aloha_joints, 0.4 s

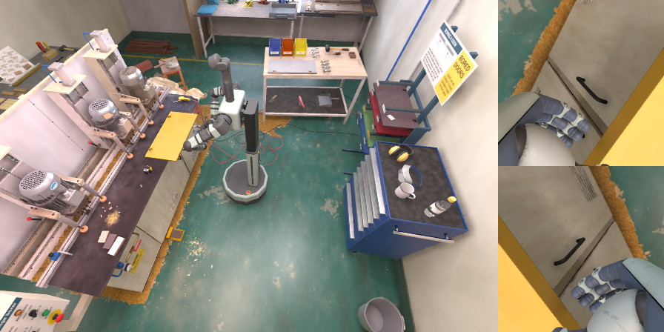R joints 64 27 46 100 -43 61 82, 501 -91 854, 98 18 8, 8 1 -100, 35, tips 13 17 104, 18 63 105, 3 64 105, -10 66 102. L joints 65 25 43 102 -44 67 83, 492 93 855, 99 -15 7, -7 -2 100, 38, tips 13 -14 105, 18 -64 105, 3 -65 105, -10 -66 102. Torso joints 822. Base. Camera -388 1240 2351, 15 -55 -82, -98 -20 -4
[1.143, 0.435, 0.752, 1.774, -0.774, 1.173, 1.455, 0.47, 0.013, -0.014, 0.105, 0.018, -0.064, 0.105, 0.003, -0.065, 0.105, -0.010, -0.066, 0.102, 1.113, 0.475, 0.809, 1.749, -0.746, 1.071, 1.435, 0.43, 0.013, 0.017, 0.104, 0.018, 0.063, 0.105, 0.003, 0.064, 0.105, -0.010, 0.066, 0.102, 0.822, 0.000, 0.000, 0.000]

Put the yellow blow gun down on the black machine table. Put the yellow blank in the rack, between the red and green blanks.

[1.082, 0.484, 1.013, 1.633, -0.422, 1.026, 1.572, 0.47, 0.013, -0.014, 0.105, 0.018, -0.065, 0.105, 0.003, -0.065, 0.105, -0.010, -0.066, 0.102, 1.090, 0.480, 0.995, 1.596, -0.443, 0.947, 1.581, 0.47, 0.013, 0.014, 0.105, 0.017, 0.064, 0.105, 0.003, 0.064, 0.105, -0.010, 0.065, 0.102, 0.822, 0.000, 0.000, 0.000]
